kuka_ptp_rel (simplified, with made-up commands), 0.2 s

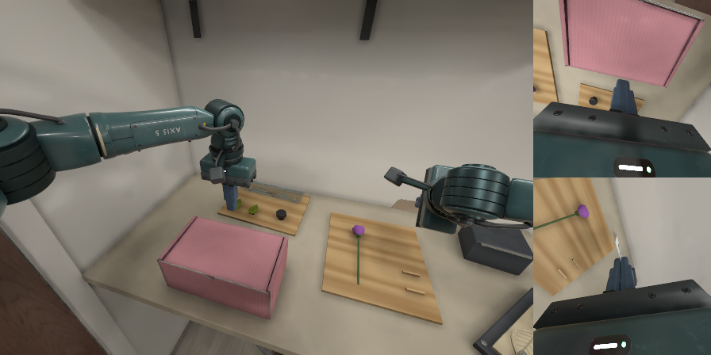R joints 104 65 -108 124 -138 77 -2, 517 -324 231, 70 -29 -65, 60 -23 76, 0. L joints 100 19 -101 72 -79 86 35, 547 93 196, -1 0 -100, 27 96 0, 0. Torso joints 380. Base. Camera 118 2 549, 84 2 -54, 2 -100 0

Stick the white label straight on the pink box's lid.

R: PTP_REL {A1 0.69, A2 -7.61, A3 -0.27, A4 1.25, A5 1.66, A6 4.44, A7 6.27}
R: GRIP(0.0)
L: PTP_REL {A1 0.08, A2 -0.02, A3 0.03, A4 -0.02, A5 0.05, A6 0.09, A7 0.00}
L: GRIP(0.1)
SET_torso({t1 -0.8})
